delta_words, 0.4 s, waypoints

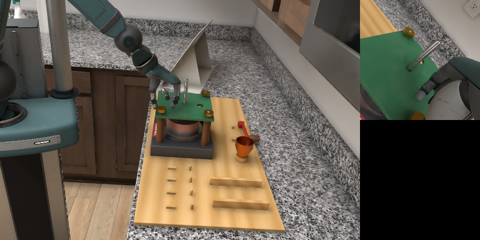R -11 466 928, 0 100 -1, 98 0 22, 25, tips 13 17 125, 15 71 125, 7 44 74. Base. Camera 1556, 4 49 87, 100 -8 0

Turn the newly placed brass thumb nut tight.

R left 19 near 21 tipaway 1 cw 3 close 6t504506500i500499500m500500500 B500500501
